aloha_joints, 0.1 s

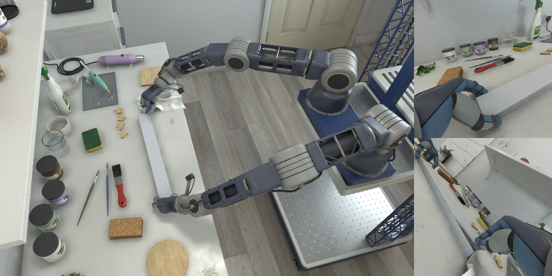R joints 30 85 -6 39 -92 -60 66, 895 -364 37, 39 31 -87, 75 44 50, 0, tips 10 36 105, 14 42 105, 5 37 59, -8 34 52. L joints 18 73 24 72 -98 -16 102, 889 54 17, 3 -61 -79, -100 -5 0, 44, tips 13 -9 105, 20 -66 105, 6 -65 105, -8 -36 47. Torso joints 525. Camera 852 591 1083, -13 -58 -81, -97 24 -1
[0.306, 1.281, 0.426, 1.256, -1.708, -0.275, 1.772, 0.55, 0.013, -0.009, 0.105, 0.020, -0.066, 0.105, 0.006, -0.065, 0.105, -0.008, -0.036, 0.047, 0.526, 1.490, -0.107, 0.683, -1.599, -1.051, 1.154, 0.00, 0.010, 0.036, 0.105, 0.014, 0.042, 0.105, 0.005, 0.037, 0.059, -0.008, 0.034, 0.052, 0.525]

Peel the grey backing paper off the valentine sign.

[0.306, 1.281, 0.425, 1.256, -1.710, -0.277, 1.772, 0.37, 0.015, -0.037, 0.099, 0.019, -0.051, 0.103, 0.005, -0.051, 0.101, -0.008, -0.036, 0.047, 0.526, 1.478, -0.108, 0.694, -1.599, -1.052, 1.155, 0.00, 0.014, 0.053, 0.099, 0.017, 0.026, 0.098, 0.005, 0.037, 0.056, -0.008, 0.034, 0.051, 0.525]
